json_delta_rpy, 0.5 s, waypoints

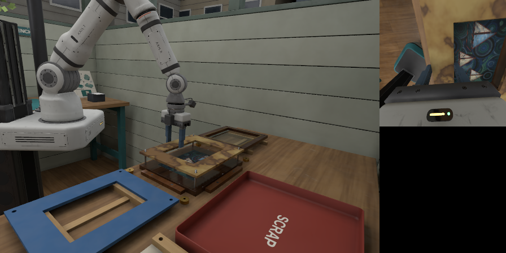R 503 -90 71, 0 0 -100, 71 -70 0, 55. Base. Camera 466 -892 351, 11 96 -26, 99 -10 5

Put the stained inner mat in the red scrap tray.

{"arm": {"position": {"x": 16.9, "y": -31.8, "z": 50.0}, "rotation": {"roll": 0.2, "pitch": -0.3, "yaw": -0.3}, "grip": 0.43}}
